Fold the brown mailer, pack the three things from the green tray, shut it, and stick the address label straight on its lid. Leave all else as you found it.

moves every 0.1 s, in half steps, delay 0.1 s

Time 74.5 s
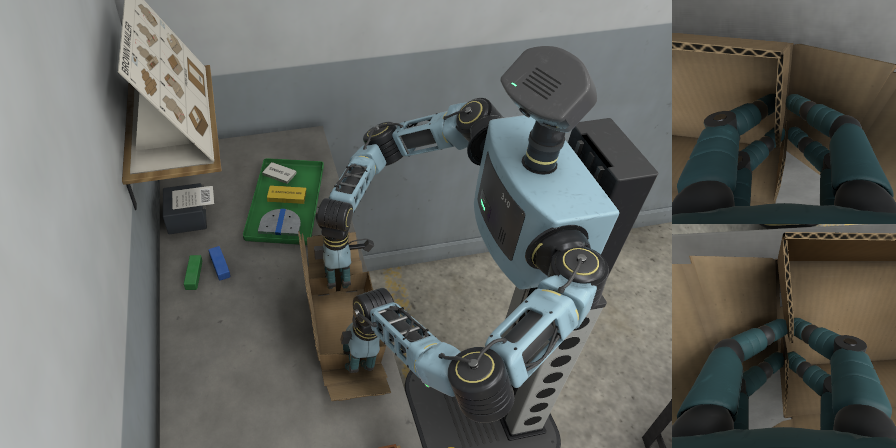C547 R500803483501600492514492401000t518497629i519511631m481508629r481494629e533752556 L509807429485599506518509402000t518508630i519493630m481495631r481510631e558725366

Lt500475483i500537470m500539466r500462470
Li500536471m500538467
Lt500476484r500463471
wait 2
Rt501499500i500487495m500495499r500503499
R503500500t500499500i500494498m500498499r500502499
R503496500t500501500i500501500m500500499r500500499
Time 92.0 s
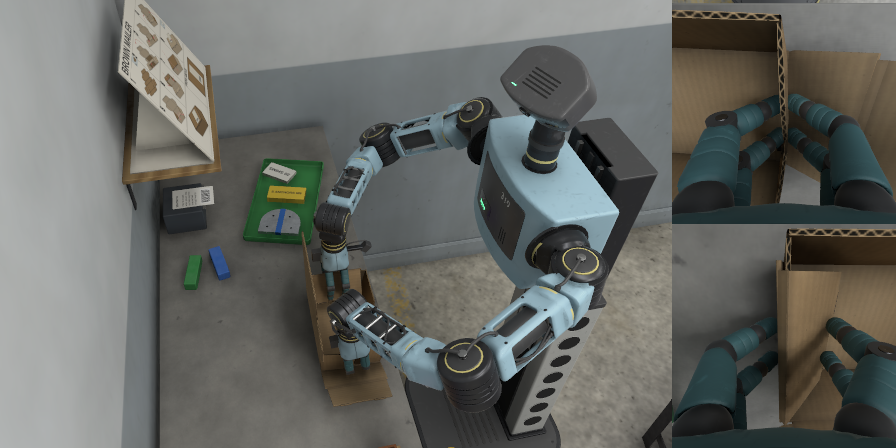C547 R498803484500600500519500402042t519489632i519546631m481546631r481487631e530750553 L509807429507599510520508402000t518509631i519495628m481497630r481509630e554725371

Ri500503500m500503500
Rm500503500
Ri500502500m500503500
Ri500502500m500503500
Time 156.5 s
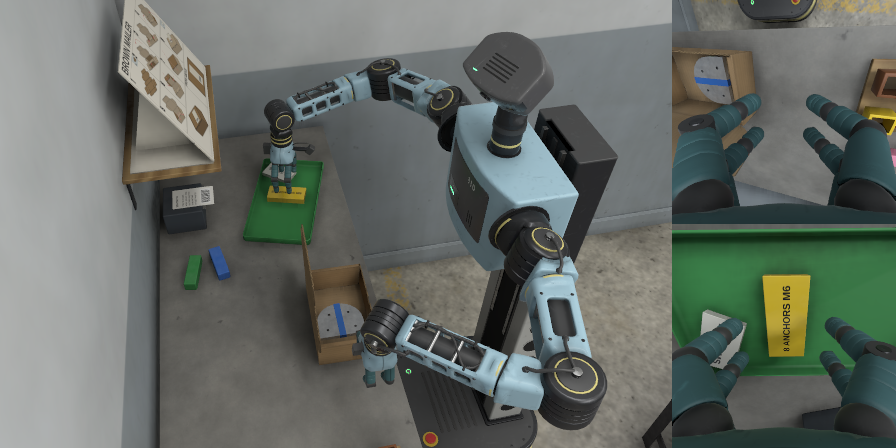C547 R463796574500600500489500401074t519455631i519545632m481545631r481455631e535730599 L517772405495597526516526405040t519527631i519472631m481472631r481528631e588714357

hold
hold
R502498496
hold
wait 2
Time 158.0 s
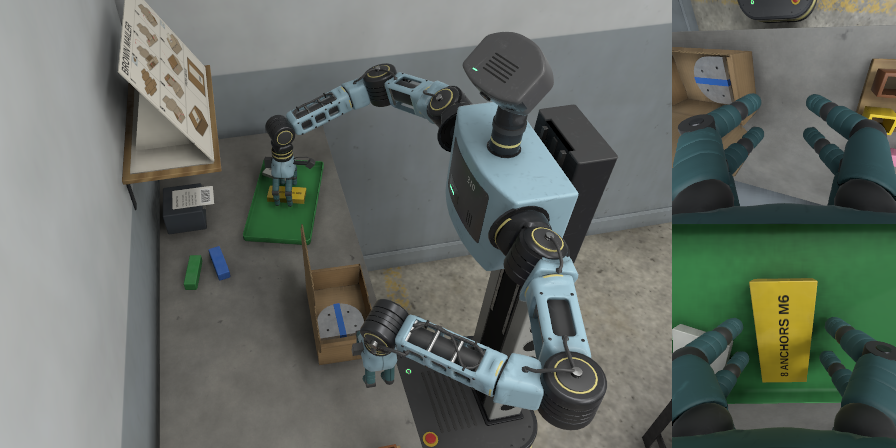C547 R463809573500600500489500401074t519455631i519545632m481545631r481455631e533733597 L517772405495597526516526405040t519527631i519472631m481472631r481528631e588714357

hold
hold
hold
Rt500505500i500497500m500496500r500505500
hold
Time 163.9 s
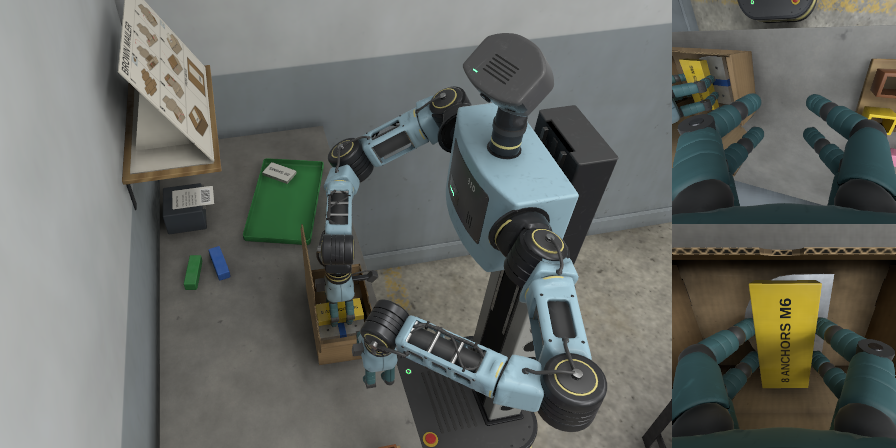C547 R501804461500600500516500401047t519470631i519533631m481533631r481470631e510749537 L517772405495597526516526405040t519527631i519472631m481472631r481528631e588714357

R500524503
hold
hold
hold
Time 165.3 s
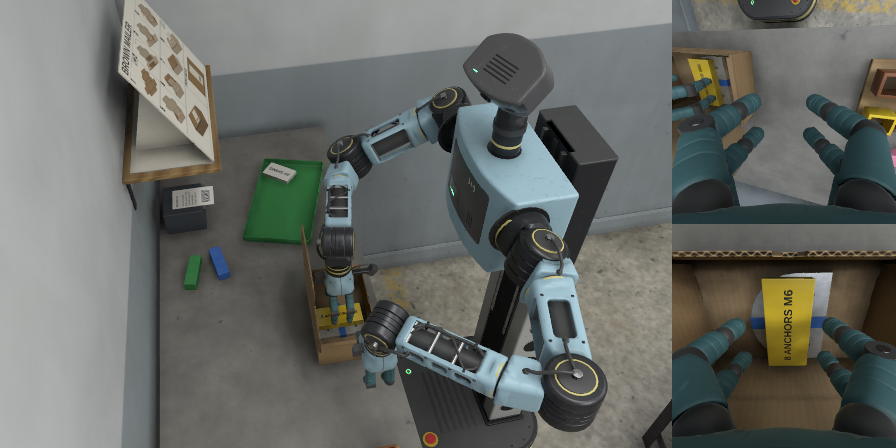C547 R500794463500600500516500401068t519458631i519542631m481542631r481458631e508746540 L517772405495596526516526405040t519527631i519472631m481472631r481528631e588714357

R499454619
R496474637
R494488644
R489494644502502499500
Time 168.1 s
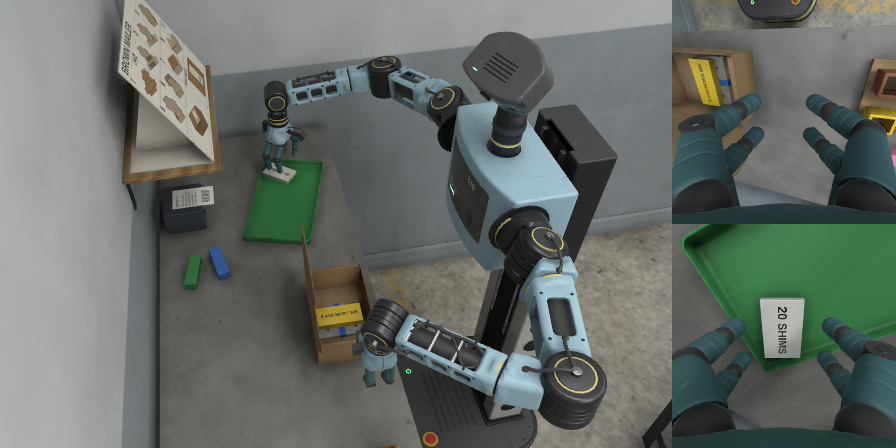C547 R459796596500600500453500412068t519458631i519542631m481542631r481458631e535729599 L517772405495597526516526405040t519527631i519472631m481472631r481528631e588714357

R503526500500502500500t500503500i500497500m500497500r500504500
R506552500t500506500i500491500m500491500r500509500
R507566499t500502500i500497500m500497500r500503500
R504562499t500499500i500501500m500501500r500499500
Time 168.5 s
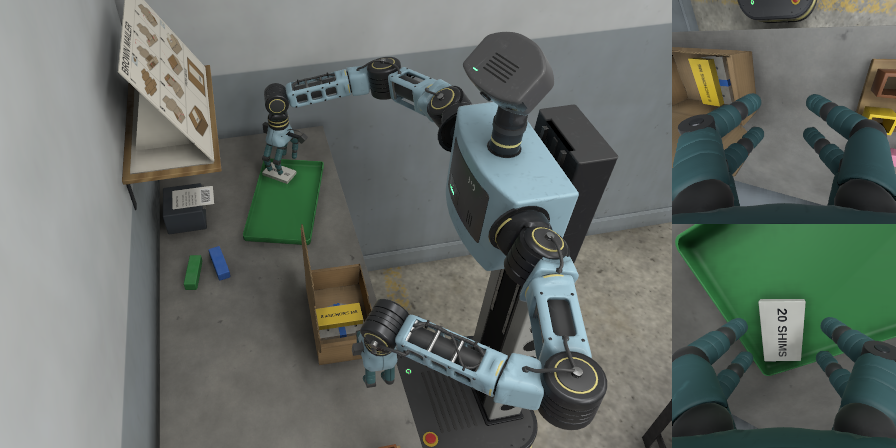C547 R460801596500600500452500412060t519462631i519538631m481538631r481463631e535731598 L517772405495597526516526405040t519527631i519472631m481472631r481528631e588714357

R504548499i500503500m500503500
R503534500r500497500
R502520499
hold
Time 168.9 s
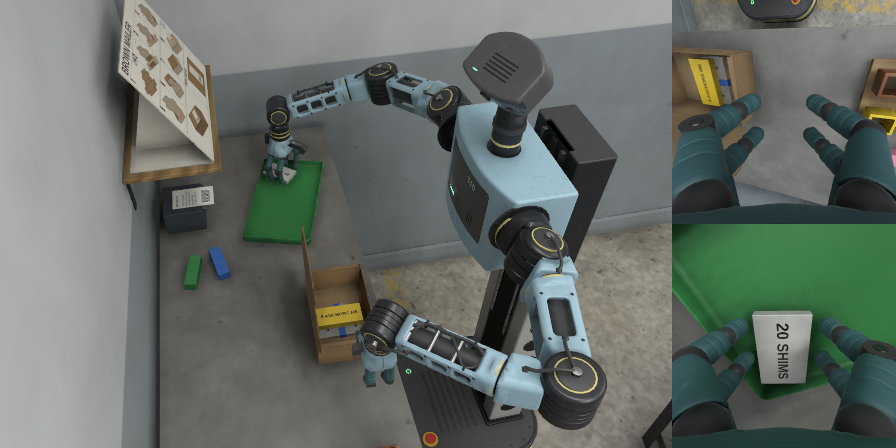C547 R460809596500600500452500412063t519460631i519540631m481539631r481461631e534733597 L517772405495597526516526405040t519527631i519472631m481472631r481528631e588714357

hold
R503498500
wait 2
Rt500505500i500495500m500495500r500505500
hold
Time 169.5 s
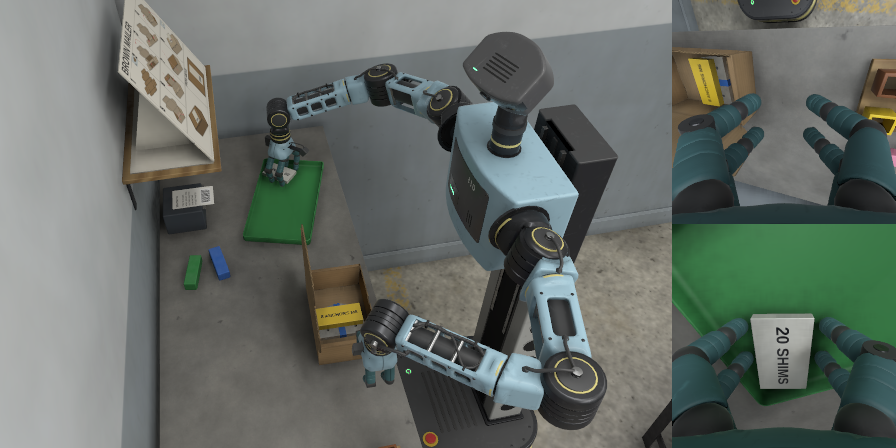C547 R460810596500600500452500412063t519460631i519540631m481540631r481460631e534733597 L517772405495597526516526405040t519527631i519472631m481472631r481528631e588714357

Rt500505500m500495500r500505500
Rt500505500i500495500m500495500r500505500
Rt500505500i500495500m500495500r500505500
Rt500500501i500499500m500499500r500501500
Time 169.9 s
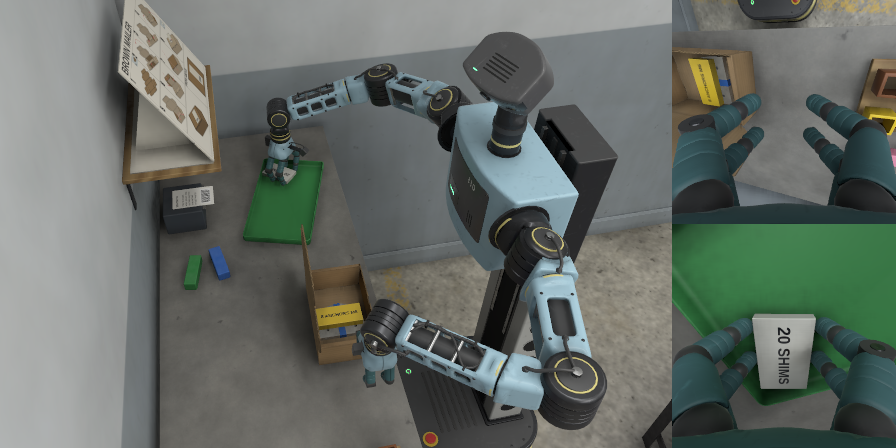C547 R460810596500600500452500412053t519466631i519535631m481534631r481465631e534733597 L517772405495597526516526405040t519527631i519472631m481472631r481528631e588714357

Rt500503500i500495499m500495499r500505499
Rt500506499i500489498m500489498r500510498
Rt500510498i500485497m500485497r500514497
Rr500514498
R502494499
R502486499
R502472499
R503458500
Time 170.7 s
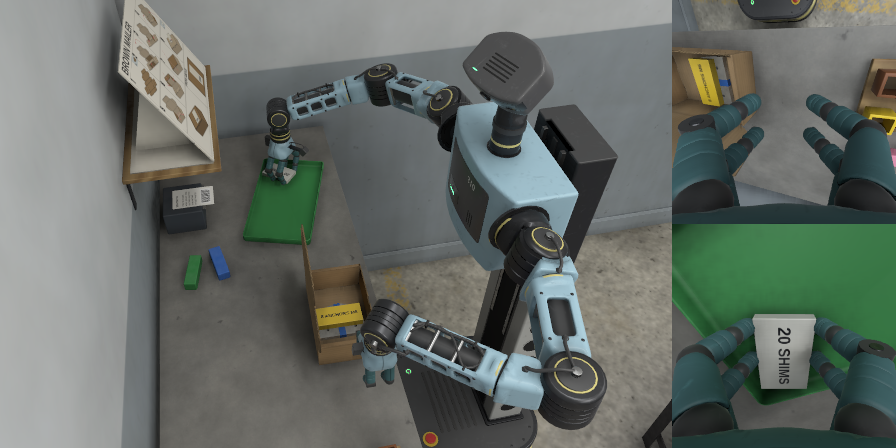C547 R460810596500600500452500412050t519468631i519533631m481533631r481467631e534733597 L517772405495597526516526405040t519527631i519472631m481472631r481528631e588714357

R503444500
R503430500
R502434499
R503454497
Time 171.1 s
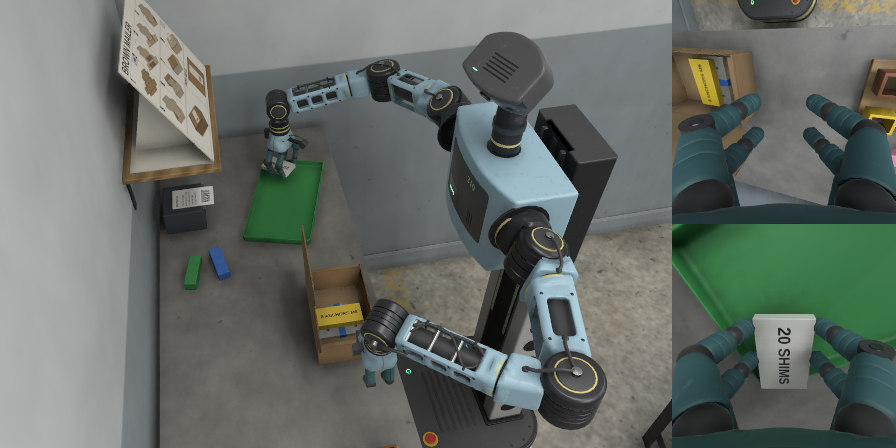C547 R460800597500600500452500412050t519468631i519533631m481533631r481467631e535729599 L517772405495597526516526405040t519527631i519472631m481472631r481528631e588714357

hold
hold
hold
hold
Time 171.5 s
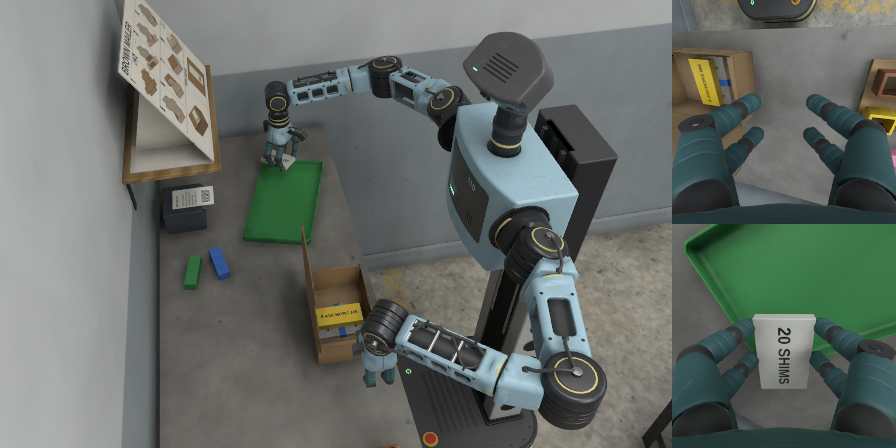C547 R460796596500600500452500412050t519468631i519533631m481533631r481467631e536729600 L517772405495597526516526405040t519527631i519472631m481472631r481528631e588714357

R516492457500492500500
R532486415500484500500
R545480380500478500500
R549480369500476500500
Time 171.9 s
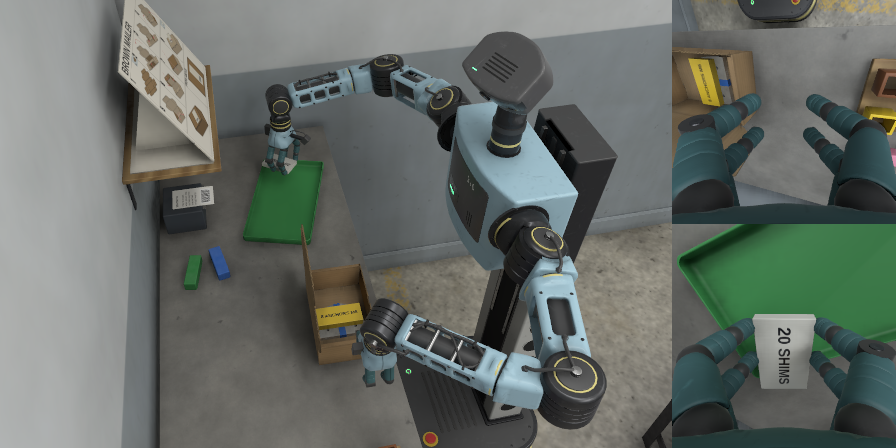C547 R462795588500600500457500410050t519468631i519533631m481533631r481467631e537728600 L517772405495597526516526405040t519527631i519472631m481472631r481528631e588714357

R550480365500476500500
R550480365499476498500
R550480365499476498500
R549480366499474498500e476512484
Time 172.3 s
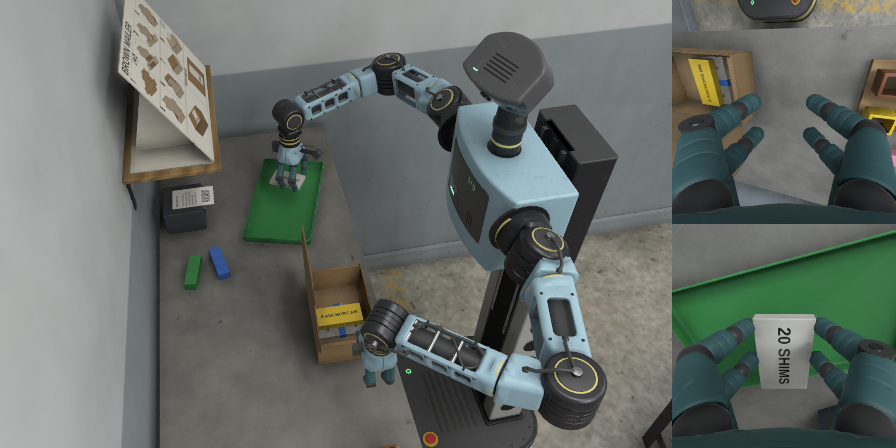C547 R471792564500600501471500404050t519468631i519533631m481533631r481467631e538728601 L517772405495597526516526405040t519527631i519472631m481472631r481528631e588714357

R547478365499474498500e468516478
R549478366499474498500e458516470
R550480365497474500500e455524462
R552482366498474501500e451528455
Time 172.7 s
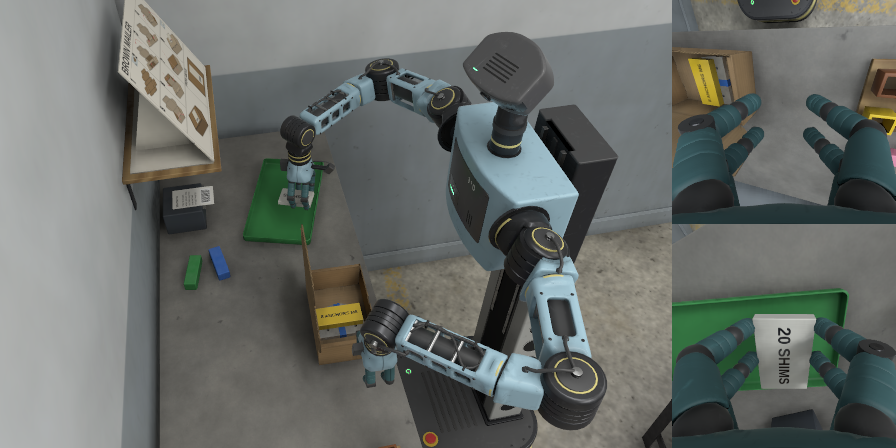C547 R478789545500600501484501401050t519468631i519533631m481533631r481467631e534730598 L517772405495597526516526405040t519527631i519472631m481472631r481528631e588714357

R556484368500474500500e449532449
R558486371500474500500e445534439
R565490373499474498500e447534435
R569494375497472500500e449532431
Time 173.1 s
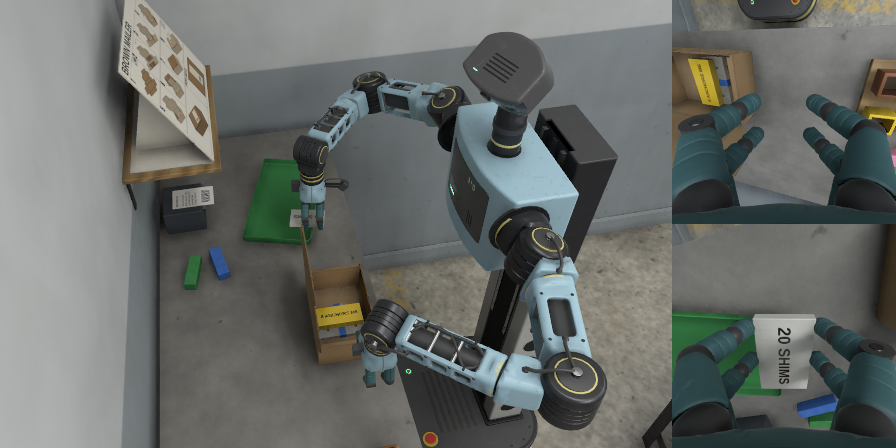C547 R488786520500600501500501400050t519468631i519533631m481533631r481467631e523736587 L517772405495597526516526405040t519527631i519472631m481472631r481528631e588714357

R569496378497472500500
R564498377498474501500
R551498372
R536500367499490498500
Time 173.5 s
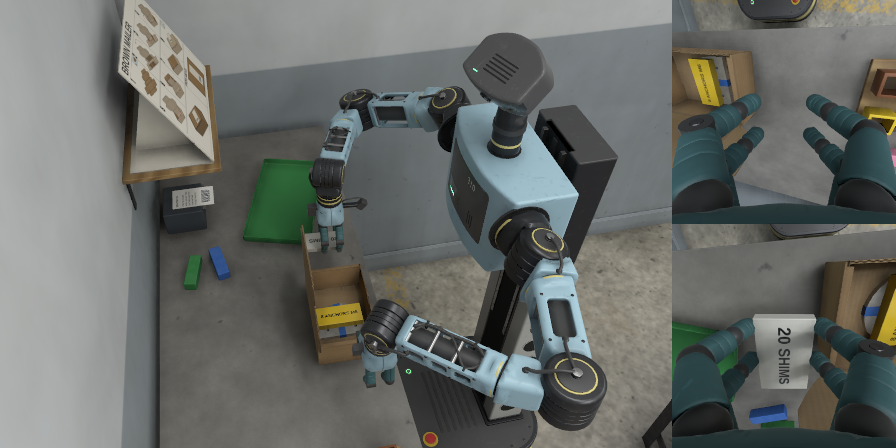C547 R498786499500600500515501401050t519468631i519533631m481533631r481467631e514741573 L517772405495597526516526405040t519527631i519472631m481472631r481528631e588714357

R522502363
R518506364
R520514370498500501500
R524524380
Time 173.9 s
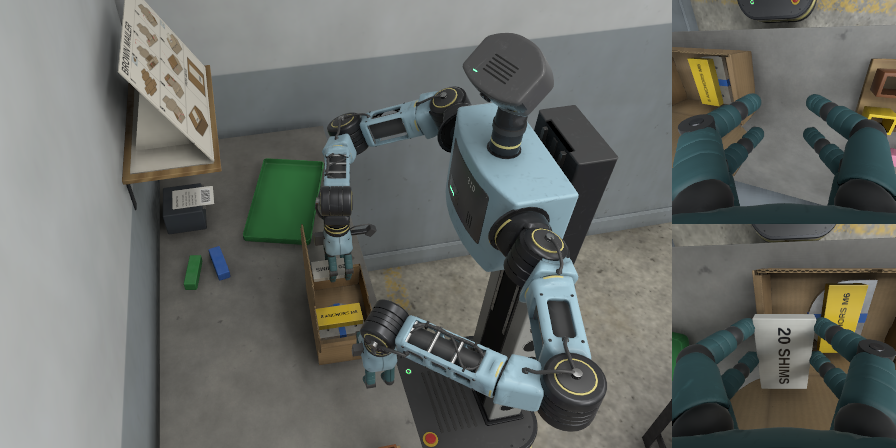C547 R501788476501600501516501401050t519468631i519533631m481533631r481467631e508745551 L517772405495597526516526405040t519527631i519472631m481472631r481528631e588714357

R526540404
R524554430
R517562459
R510562481
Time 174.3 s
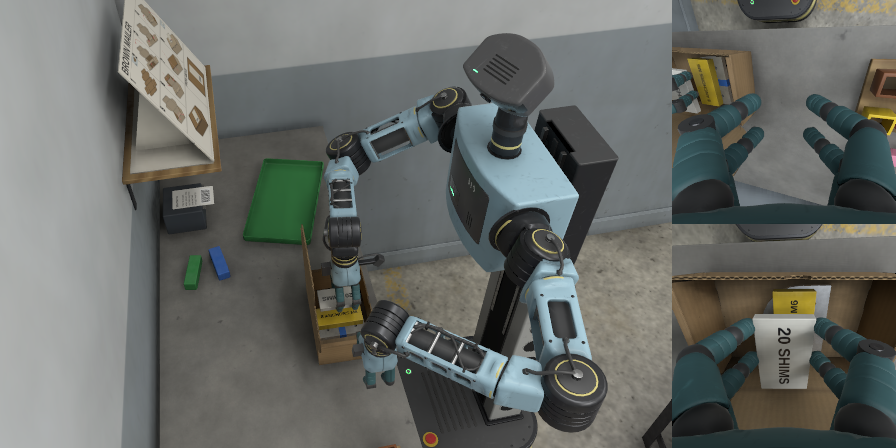C547 R504794463500600501516501401050t519468631i519533631m481533631r481467631e509747540 L517772405495596526516526405040t519527631i519472631m481472631r481528631e588714357

R506554495
R503540500
R501524502
hold
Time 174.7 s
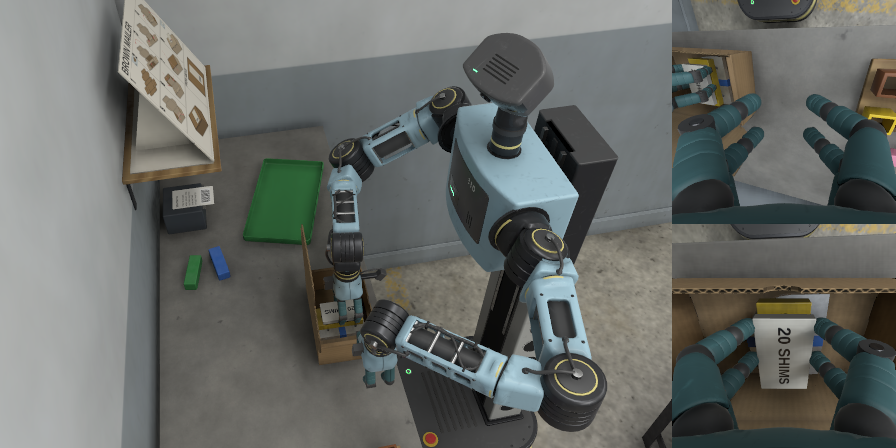C547 R505803461500600500516500401050t519468631i519533631m481533631r481467631e511751538 L517772405495596526516526405040t519527631i519472631m481472631r481528631e588714357

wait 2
Rt500504499i500493499m500493499r500507499
Rt500499500i500499500m500499500r500499500
R501496502t500498500i500502500m500502500r500498500
R501488504t500496500i500504500m500504500r500496500
R501472504t500495500i500505500m500505500r500495500
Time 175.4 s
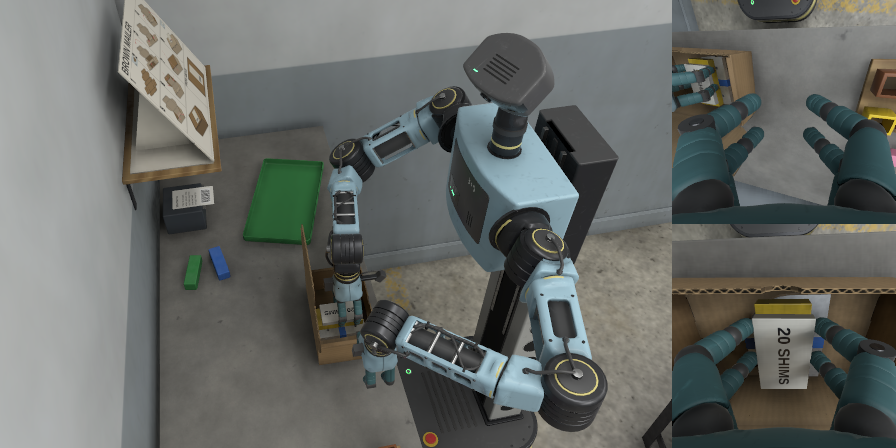C547 R505803461500600500516500401053t519466631i519535631m481534631r481465631e511751538 L517772405495596526516526405040t519527631i519472631m481472631r481528631e588714357

R499452508m500505500
R496434520m500503500r500498500
R493424538i500501500m500501500e483468530
R486428564499500498500e485468560
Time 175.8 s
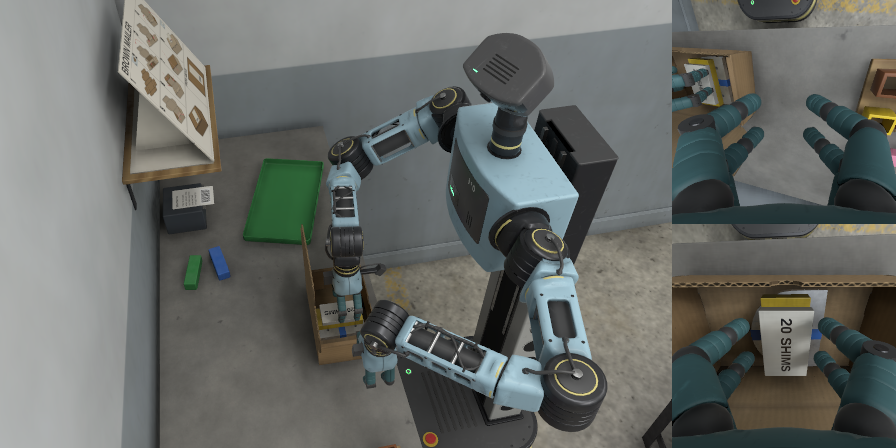C547 R505795463500600500516500401062t519461631i519539631m481539631r481461631e509748540 L517772405495596526516526405040t519527631i519472631m481472631r481528631e588714357

R483440591496500498500
R481456613493500498500
R483466628490500498500
R485474634487500498500
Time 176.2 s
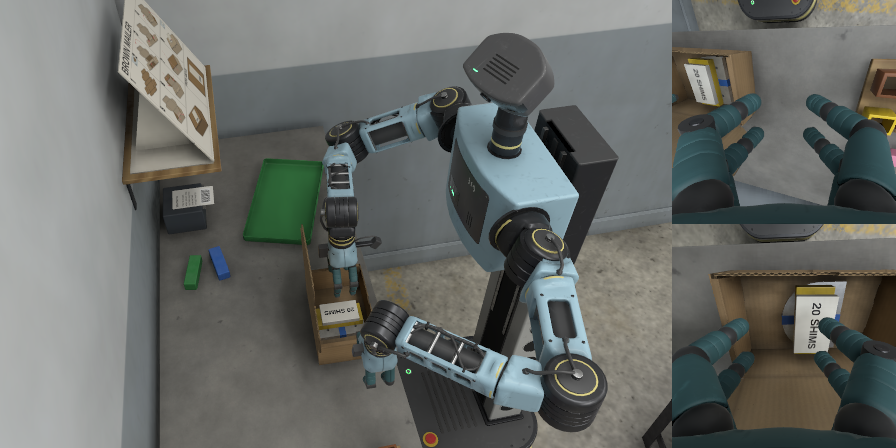C547 R502786477500600496516497401062t519461631i519539631m481539631r481461631e509744557 L517772405495596526516526405040t519527631i519472631m481472631r481528631e588714357

R488476634486502496500
R484472629484506493500
R478464622482514492500
R470450610477530485500
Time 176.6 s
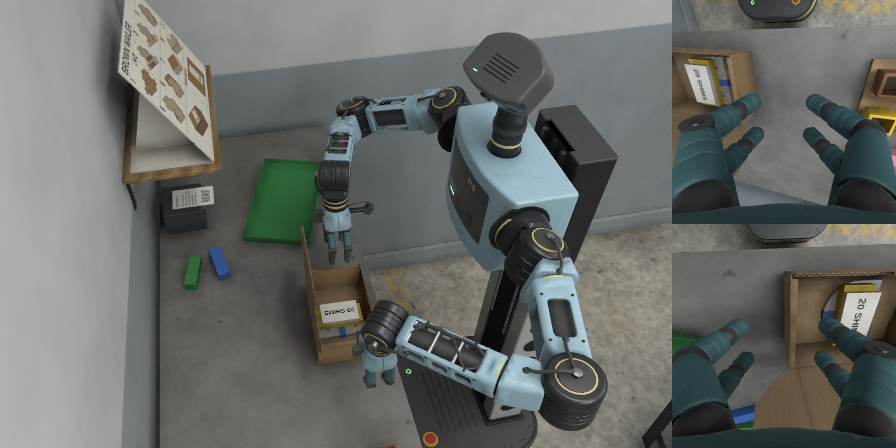C547 R499781498502599487514487402062t519461631i519539631m481539631r481461631e519740580 L517772405495596526516526405040t519527631i519472631m481472631r481528631e588714357

R463440598473546481500
R456428587471556478500
R452424583471560475500
R453422580469560473500
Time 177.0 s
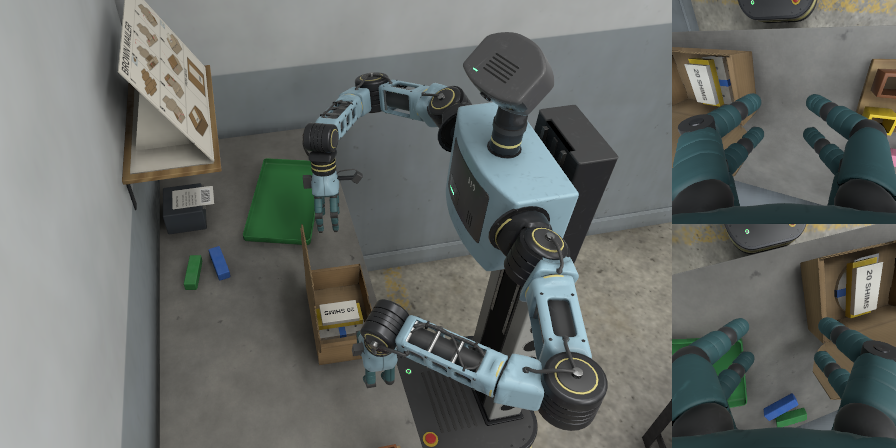C547 R493771514507595471488472405062t519461631i519539631m481539631r481461631e530732595 L517772405495596526516526405040t519527631i519472631m481472631r481528631e588714357

R456426575471558475500
R469446553477542483500
R483470530
hold
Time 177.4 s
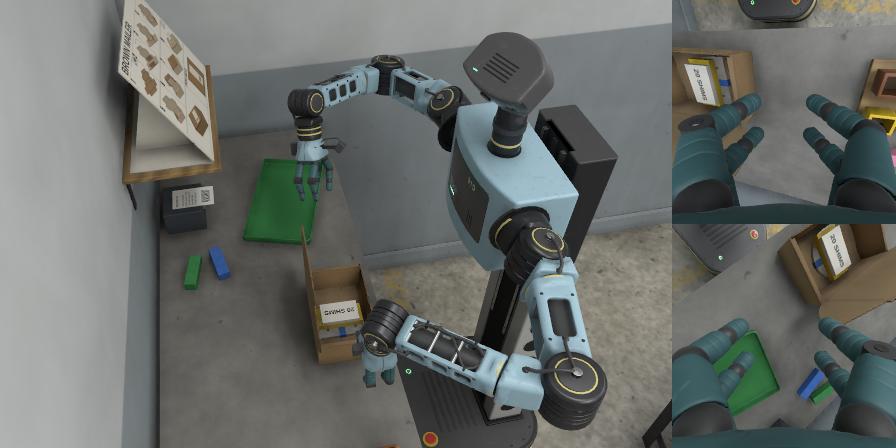C547 R486760524508589454457462418062t519461631i519539631m481539631r481461631e537726601 L517772405495596526516526405040t519527631i519472631m481472631r481528631e588714357

hold
hold
hold
hold
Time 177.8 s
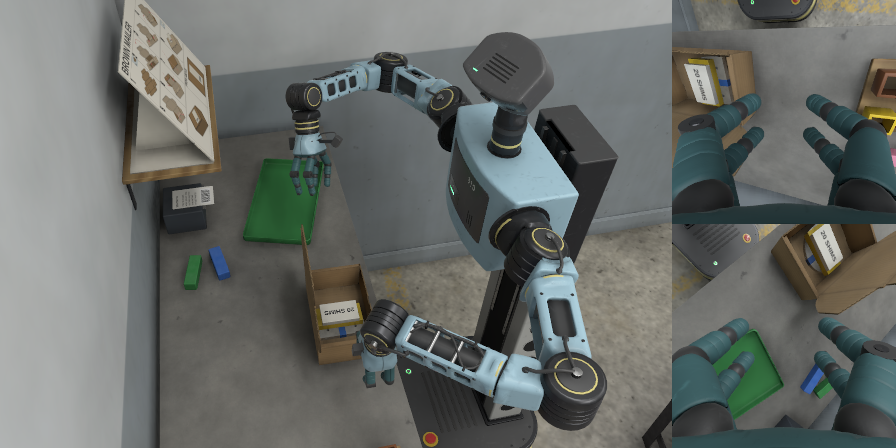C547 R486759525508588453455461420062t519461631i519539631m481539631r481461631e537726601 L517772405495597526516526405040t519527631i519472631m481472631r481528631e588714357

hold
R504500502
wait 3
B499500500
B490500500
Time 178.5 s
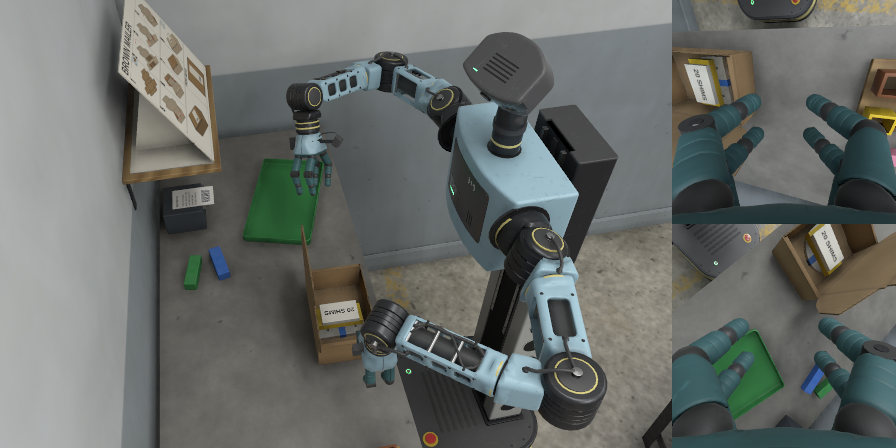C547 R486760525508588453455461420062t519461631i519539631m481539631r481461631e538726601 L517772405495597526516526405040t519527631i519472631m481472631r481528631e588714357

B475500500
B461500500
B454500500
B456500500
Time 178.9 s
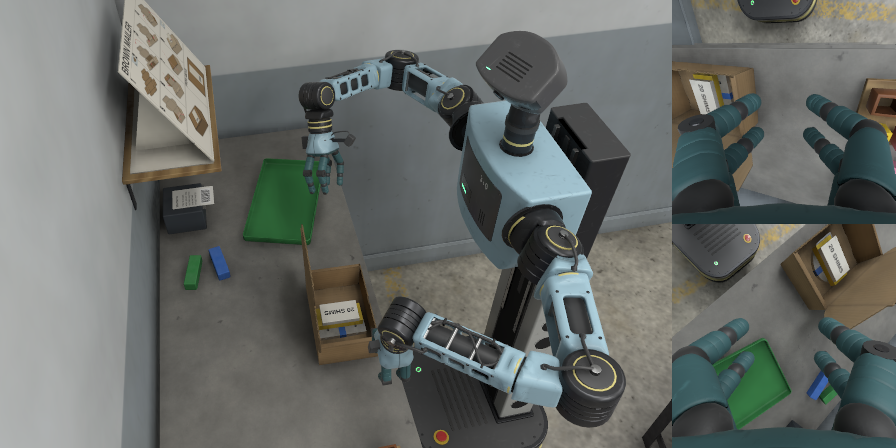C547 R497760527508588453455461419062t519461631i519539631m481539631r481461631e547725603 L528772407495597526516526405040t519527631i519472631m481472631r481528631e598714358

B467500500
B485500500
hold
hold
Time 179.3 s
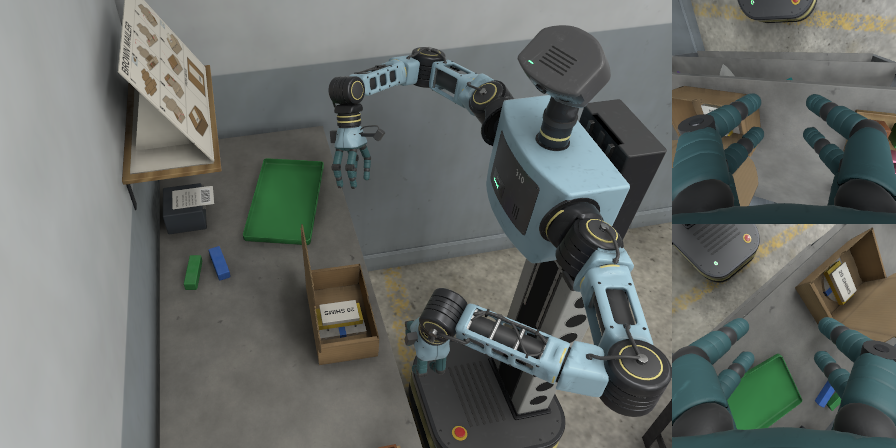C547 R510759530507588453455461420062t519461631i519539631m481539631r481461631e560726605 L542771410494596526516526405040t519527631i519472631m481472631r481528631e611714361

hold
hold
hold
hold
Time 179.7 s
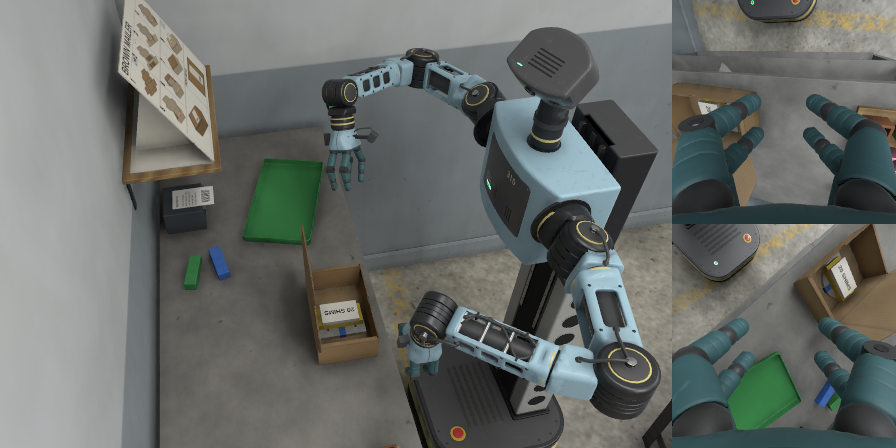C547 R508759529508588453455461419062t519461631i519539631m481539631r481461631e560726605 L539772409495597526516526405040t519527631i519472631m481472631r481528631e610714361

hold
hold
hold
hold
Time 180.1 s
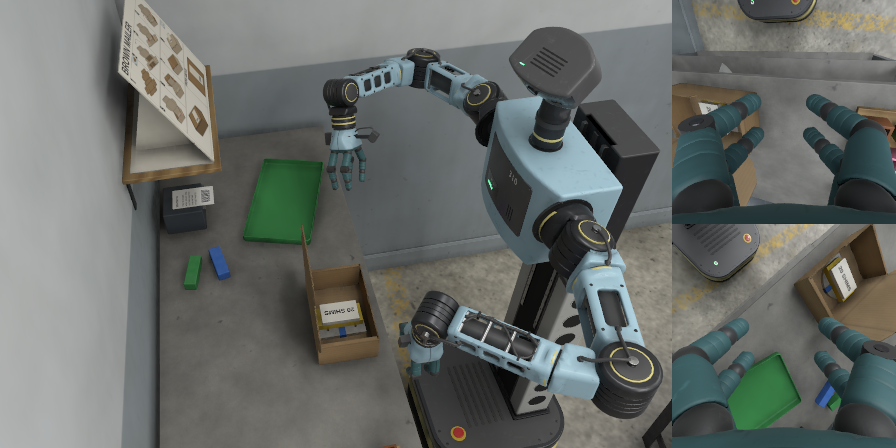C547 R508760529508588453455461419062t519461631i519539631m481539631r481461631e560726605 L539772409495597526516526405040t519527631i519472631m481472631r481528631e610714361

hold
R483488480490514485500t500511500i500489500m500489500r500511500 L486492499499516511500t500496500i500505500m500505500r500495500
R458478460481528469500t500512500i500488500m500488500r500512500 L467488499498532523500
R441470443472538455500t500512500i500488500m500488500r500512500 L453484498498544531500t500496500i500505500m500505500r500495500
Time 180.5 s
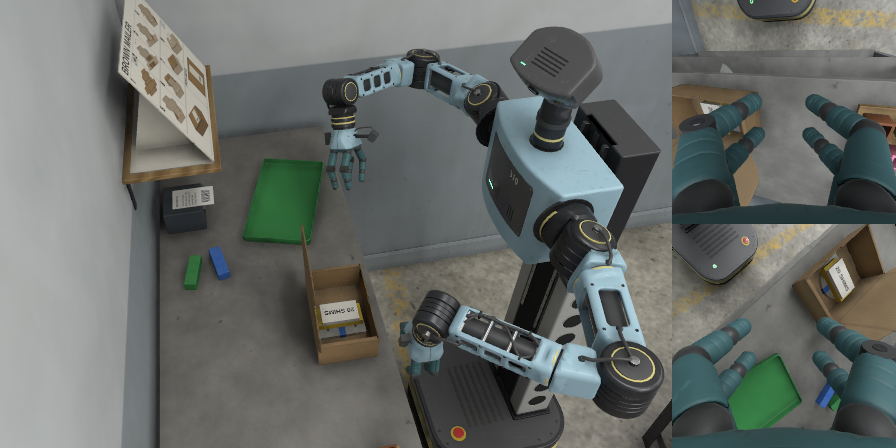C547 R507759528509587451451461422052t519466631i519535631m481535631r481465631e559726605 L538771409493596526511526404036t519526631i519474631m481474631r481526631e610714361

R435468437470542452500t500508500i500492500m500492500r500508500 L448482497497548534500i500505499m500505499r500495499
R437466435468542451500t500508498i500488497m500488497r500512497 L449480496497548534500t500490497i500516495m500516495r500484495
R437464435468544451500t500504500i500496500m500496500r500504500 L451478498497548534500t500497500i500505499m500505499r500495499
R440466436468544451500t500505499i500492498m500492498r500508498 L452478499499548535500t500492498i500513496m500513496r500487496
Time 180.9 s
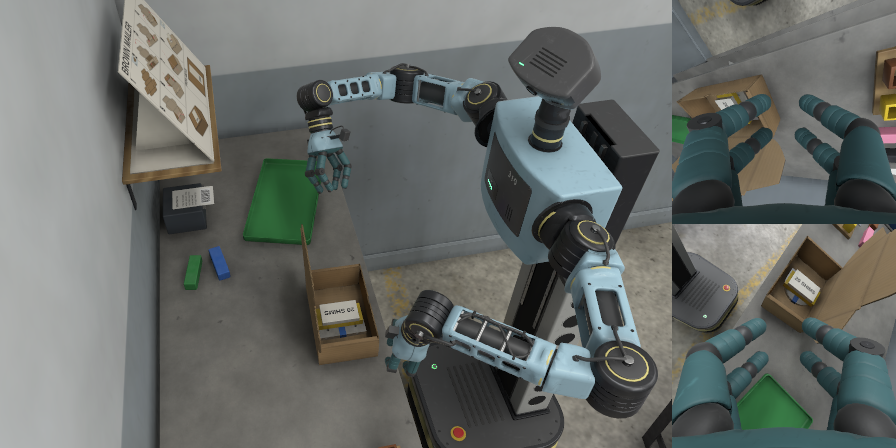C547 R496753518518573434425467443028t519478630i519522630m481522630r481478630e549732596 L529768409483595528481524405019t519519629i519484629m481484629r481516629e608714361

R437466435468544451500t500515495i500478492m500478492r500522492 L451480498497550537500t500504502i500493503m500493503r500508503
R440468436468544451500t500503499i500494499m500494499r500506499 L451480498497550537500
R444472435470544452500t500496502i500506502m500506502r500494502 L449480496496548535500r500510503
R457482431475536461500m500512505 L449478496496548535500i500495501m500495501
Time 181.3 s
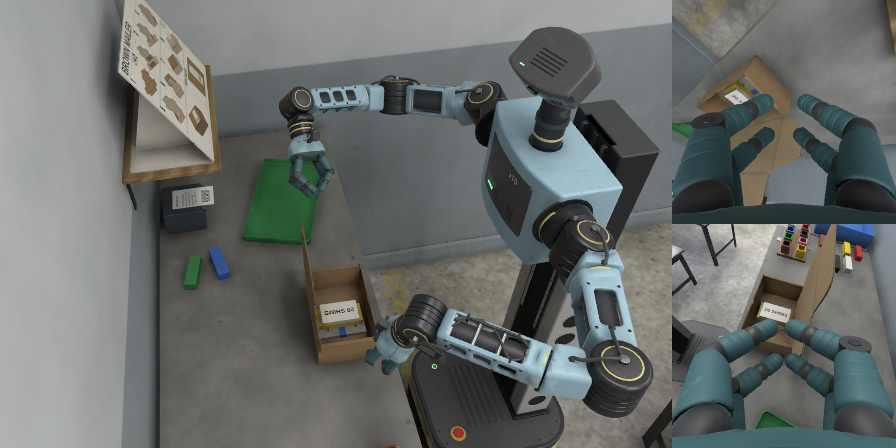C547 R486747506519554418407484468008t519486628i519510627m481510627r481490627e542736587 L521765409473591533450517415024t519521631i519481631m481481631r481519631e607714361

R470496428481528472500 L451480498499548535500t500501500
R486512425489518483500e484516466 L451480498499550535500
R498522423e486514468 L449480496499550535500
R506528427m500501500 L449480496497548537500
